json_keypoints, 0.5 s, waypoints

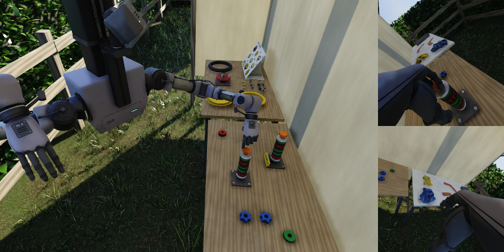R 286 -346 1393, 0 0 -100, 100 0 0, 96, tips 15 -12 123, 26 105 124, 5 106 125, -16 106 122, -40 102 103. L 465 459 1051, 0 -2 -100, -59 81 -1, 31, tips 15 -13 124, 23 -75 126, 5 -44 74, -11 -40 66, -27 -38 59. Base. Camera 883 -375 1867, -56 55 -62, 70 71 0
{"right": {"points": [286.3, -346.0, 1512.7, 228.1, -346.1, 1392.8, 344.1, -346.1, 1392.6], "thumb": [15.0, -12.0, 123.1], "index": [25.9, 105.4, 124.4], "middle": [5.0, 106.3, 125.3], "ring": [-16.1, 106.2, 121.7], "little": [-39.7, 102.0, 103.2]}, "left": {"points": [464.2, 460.6, 1170.8, 449.4, 479.4, 1050.5, 479.7, 438.1, 1051.2], "thumb": [15.5, -13.3, 124.3], "index": [23.0, -75.3, 125.6], "middle": [5.0, -43.7, 74.4], "ring": [-11.3, -40.2, 66.0], "little": [-27.1, -37.8, 59.3]}, "base": [0.0, 0.0, 0.000]}

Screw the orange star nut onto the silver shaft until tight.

{"right": {"points": [288.4, -345.8, 1512.9, 230.3, -345.8, 1392.9, 346.3, -345.8, 1392.9]}, "left": {"points": [503.3, 474.0, 1171.0, 487.9, 494.2, 1050.8, 519.9, 452.1, 1051.2], "thumb": [15.4, -13.3, 124.3], "index": [23.5, -79.5, 125.9], "middle": [5.0, -43.7, 74.5], "ring": [-11.4, -40.2, 65.5], "little": [-27.1, -37.7, 59.0]}, "base": [0.3, 0.6, 0.000]}
